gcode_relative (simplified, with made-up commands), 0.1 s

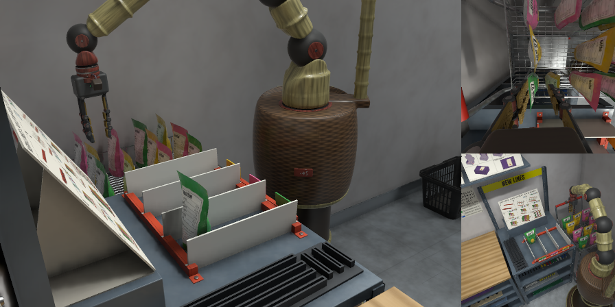R 345 -619 143, 0 1 -100, -68 73 1, 42. Base. Camera 1493 -22 600, -90 -15 -40, -15 99 -3

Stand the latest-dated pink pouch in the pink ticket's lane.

G91 G1 X-19.1 Y-20.7 Z-4.5 A0.0 B-0.2 C-0.2 S42.1
